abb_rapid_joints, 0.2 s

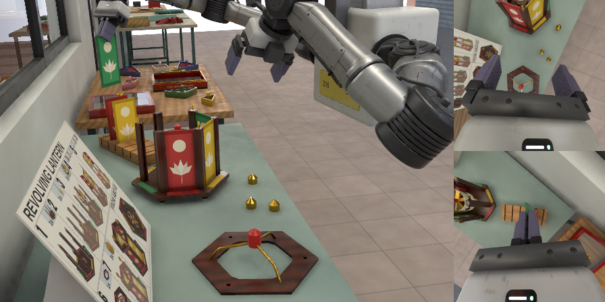R joints 118 56 -104 69 -64 72 -27, 644 -429 366, 45 35 -82, 62 -78 0, 3. L joints 80 57 -44 128 -74 87 -19, 402 193 350, 23 -54 -81, -97 -4 -24, 94. Torso joints 225. Base. Camera 768 1149 548, -28 -90 -35, -95 31 -3
T_ROB_R: MoveAbsJ [117.5,55.9,-104.2,68.9,-63.9,72.2,-26.6], vmax, fine, tool0;
T_ROB_R: g_MoveTo 3.0;
T_ROB_L: MoveAbsJ [79.6,57.0,-43.6,127.6,-73.7,87.3,-18.8], vmax, fine, tool0;
T_ROB_L: g_MoveTo 94.0;
Set_torso [225.1];
Set_base [0.0,0.0,0.0];

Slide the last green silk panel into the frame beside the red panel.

T_ROB_R: MoveAbsJ [117.5,52.3,-102.0,70.1,-58.7,75.7,-33.7], vmax, fine, tool0;
T_ROB_R: g_MoveTo 0.0;
T_ROB_L: MoveAbsJ [79.6,57.0,-43.5,127.6,-73.7,87.3,-18.8], vmax, fine, tool0;
